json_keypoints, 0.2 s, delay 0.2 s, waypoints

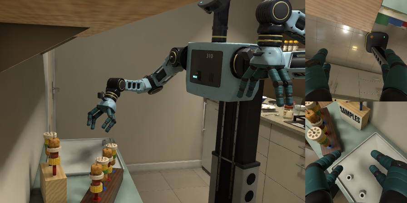R 483 -249 193, 52 36 -77, 57 -82 0, 60, tips 19 -38 131, 19 38 131, -19 38 131, -19 -38 131. L 272 434 427, 0 0 -100, 0 -100 0, 112, tips 19 66 131, 19 -66 131, -19 -66 131, -19 66 131. Base. Camera 937 972 548, -50 -85 -18, -86 50 4
{"right": {"points": [420.1, -292.4, 285.5, 460.3, -216.1, 193.1, 505.8, -281.4, 193.2], "thumb": [18.6, -38.1, 131.2], "index": [18.6, 37.7, 130.9], "middle": [-18.6, 37.8, 131.0], "ring": [-18.6, -37.8, 131.1]}, "left": {"points": [272.3, 434.2, 547.4, 272.1, 368.0, 427.6, 272.2, 499.7, 427.2], "thumb": [18.6, 66.1, 131.0], "index": [18.6, -66.1, 131.0], "middle": [-18.6, -66.1, 131.0], "ring": [-18.6, 66.1, 131.0]}, "base": [0.0, 0.0, 0.000]}

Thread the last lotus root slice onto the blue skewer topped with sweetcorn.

{"done": true}
